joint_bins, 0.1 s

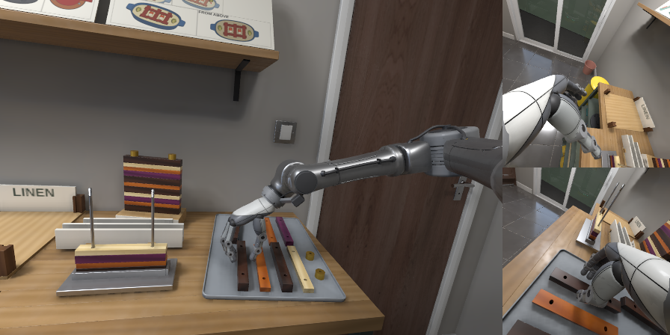R joints 51 83 -65 122 89 -37 2, 554 -299 49, -10 9 -99, 68 74 0, 31, tips 15 27 134, 25 74 136, 7 74 136, -12 75 132. L joints 93 82 -59 124 -107 88 -23, 574 228 371, 64 -49 -59, -36 -87 33, 104, tips 9 10 133, 25 -112 135, 7 -113 135, -11 -113 131. Torso joints 711. Base. Camera 195 89 386, 66 -72 -21, -72 -69 9

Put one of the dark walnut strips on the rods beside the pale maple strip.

126 127 127 127 126 129 128 77 128 128 128 128 128 128 128 128 128 128 128 128 128 128 128 128 128 128 128 255 128 128 128 128 128 128 128 128 128 128 128 128 128 128 128 128
